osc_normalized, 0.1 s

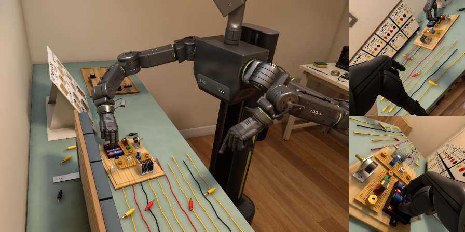R 589 -39 42, 10 13 -99, 23 96 15, 11, tips 12 27 105, 20 50 106, 5 52 105, -9 36 47, -18 35 43. L 379 361 181, 0 0 -100, -91 42 0, 60, tips 13 11 103, 13 -88 104, 5 -36 62, -9 -33 56, -18 -33 51. Base. Camera 1000 785 679, -57 -67 -48, -78 62 8

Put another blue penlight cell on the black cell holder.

[0.000, 0.000, 0.000, 0.000, 0.000, 0.000, 0.64, 0.001, -0.008, 0.003, 0.000, 0.000, 0.000, 0.000, 0.007, 0.001, 0.000, 0.000, 0.000, 0.000, 0.000, 0.000, 0.000, 0.000, 0.000, 0.000, 0.000, 0.000, -0.50, 0.000, 0.000, 0.000, 0.000, 0.000, 0.000, 0.000, 0.000, 0.000, 0.000, 0.000, 0.000, 0.000, 0.000, 0.000, 0.000, 0.000, 0.000]
